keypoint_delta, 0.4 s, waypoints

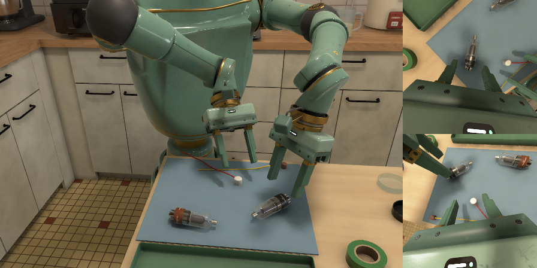R 74 429 644, 18 74 -65, -96 0 -27, 56. L 155 421 549, -24 96 -14, -52 -1 85, 57. Camera 484, -1 49 87, 100 2 0

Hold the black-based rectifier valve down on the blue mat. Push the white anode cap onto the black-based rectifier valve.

R499503498500499501500499501 L499503500500500499500500499
